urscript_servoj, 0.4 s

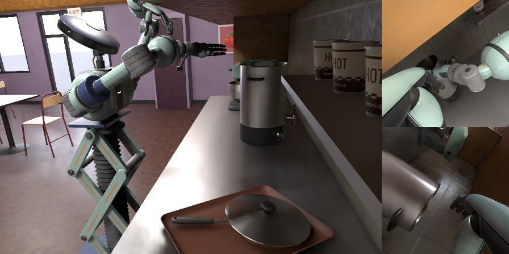R joints 118 16 -89 105 32 -64 -1, 595 88 1356, 98 -19 -7, 19 98 0, 96, tips 15 -29 113, 21 122 114, 4 123 115, -12 123 111. L joints 160 32 -85 98 -59 107 -109, 302 100 1458, 0 0 -100, -100 0 0, 96, tips 15 12 123, 21 -106 124, 4 -106 125, -13 -107 122. Torso joints 419. Camera 718 -1185 1431, -20 93 -31, 98 20 -5
servoj([2.0639, 0.2731, -1.5538, 1.8336, 0.5613, -1.1180, -0.0093]) # right
rq_move(0) # right
set_thumb([0.015, -0.029, 0.113]) # right
set_index([0.021, 0.122, 0.114]) # right
set_middle([0.004, 0.123, 0.115]) # right
set_ring([-0.012, 0.123, 0.111]) # right
servoj([2.7858, 0.5644, -1.4883, 1.7066, -1.0357, 1.8661, -1.8988]) # left
rq_move(0) # left
set_thumb([0.015, 0.012, 0.123]) # left
set_index([0.021, -0.106, 0.124]) # left
set_middle([0.004, -0.106, 0.125]) # left
set_ring([-0.013, -0.107, 0.122]) # left
set_torso([0.419])

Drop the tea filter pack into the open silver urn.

halt
